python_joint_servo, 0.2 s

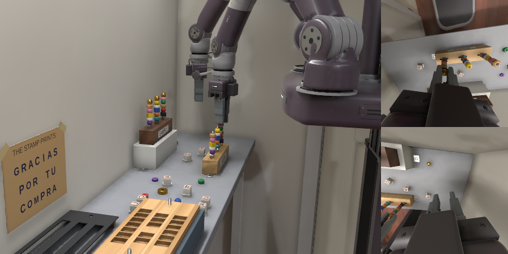R joints 22 28 26 93 0 33 -34, 430 -339 162, 0 0 -100, 21 -98 0, 26. L joints -52 34 31 80 0 34 -151, 326 -150 129, 0 0 -100, 38 92 0, 15. Torso joints 766. Base. Camera 183 1201 424, 17 -96 -23, -98 -18 2
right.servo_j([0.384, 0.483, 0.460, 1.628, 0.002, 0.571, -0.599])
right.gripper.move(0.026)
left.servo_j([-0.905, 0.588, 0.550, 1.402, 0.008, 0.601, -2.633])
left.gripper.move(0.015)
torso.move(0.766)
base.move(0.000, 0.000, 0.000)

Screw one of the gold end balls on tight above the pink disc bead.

left.servo_j([-0.905, 0.587, 0.549, 1.402, 0.008, 0.601, -2.616])
left.gripper.move(0.011)
